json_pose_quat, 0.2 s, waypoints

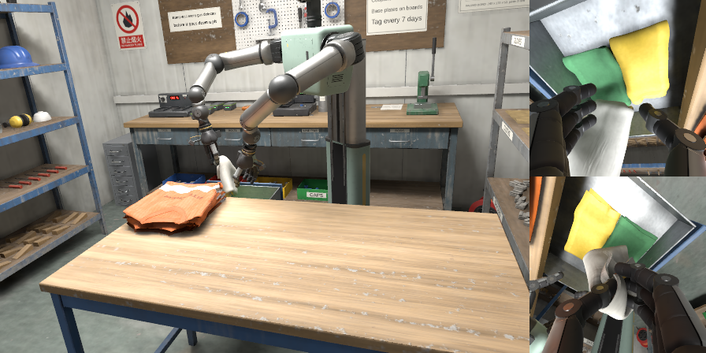R 478 -228 905, -13 21 -97, -20 -96 -18, 4, tips 0 -7 143, 23 5 144, 0 14 148, -23 9 146. L 426 -71 834, 10 -32 -94, 94 35 -2, 55, tips 0 37 145, 23 -35 147, 0 -35 146, -23 -35 147. Base. Camera 1150 1486 1449, -45 -83 -33, -87 50 -8
{"right": {"position": [0.478, -0.228, 0.905], "rotation": [0.099, -0.988, 0.093, 0.073], "gripper": 0.004, "thumb": [0.000, -0.007, 0.143], "index": [0.023, 0.005, 0.144], "middle": [0.000, 0.014, 0.148], "ring": [-0.023, 0.009, 0.146]}, "left": {"position": [0.426, -0.071, 0.834], "rotation": [0.135, 0.561, 0.810, -0.105], "gripper": 0.055, "thumb": [0.000, 0.037, 0.145], "index": [0.023, -0.035, 0.147], "middle": [0.000, -0.035, 0.146], "ring": [-0.023, -0.035, 0.147]}, "base": [0.000, 0.000, 0.000]}

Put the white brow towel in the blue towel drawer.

{"right": {"position": [0.478, -0.227, 0.905], "gripper": 0.000, "thumb": [0.000, -0.001, 0.141], "index": [0.023, 0.005, 0.145], "middle": [0.000, 0.006, 0.144], "ring": [-0.023, 0.006, 0.145]}, "left": {"position": [0.436, -0.077, 0.835], "rotation": [0.140, 0.589, 0.785, -0.129], "gripper": 0.056, "index": [0.023, -0.036, 0.147], "middle": [0.000, -0.036, 0.146], "ring": [-0.023, -0.036, 0.147]}}
